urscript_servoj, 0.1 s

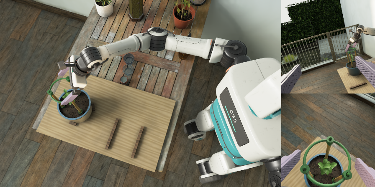R joints 84 33 -58 59 -125 76 22, 749 -318 325, 62 -2 -78, -3 -100 0, 128. L joints 15 57 69 132 -62 89 1, 304 315 567, 77 -63 -10, -64 -76 -11, 128. Torso joints 378. Base. Camera 519 158 1285, -8 -36 -93, -97 24 0
servoj([1.4620, 0.5746, -1.0050, 1.0336, -2.1777, 1.3239, 0.3810]) # right
rq_move(0) # right
servoj([0.2619, 0.9954, 1.2048, 2.2995, -1.0831, 1.5511, 0.0214]) # left
rq_move(0) # left
set_torso([0.378])
set_base([0.000, 0.000, 0.0000])

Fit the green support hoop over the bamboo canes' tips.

servoj([1.4753, 0.6297, -0.9926, 1.1543, -2.1609, 1.3990, 0.4281]) # right
servoj([0.2621, 0.9954, 1.2059, 2.3000, -1.0825, 1.5517, 0.0221]) # left
set_base([0.000, 0.000, -0.0001])
